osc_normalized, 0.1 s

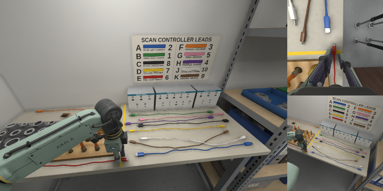R 545 62 22, 0 -3 -100, -100 5 0, 21. Base. Camera 246 -10 491, 86 -10 -49, -11 -99 0

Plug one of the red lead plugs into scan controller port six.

[-0.001, -0.001, -0.017, 0.000, 0.000, 0.000, 0.65, 0.000, 0.000, 0.000]
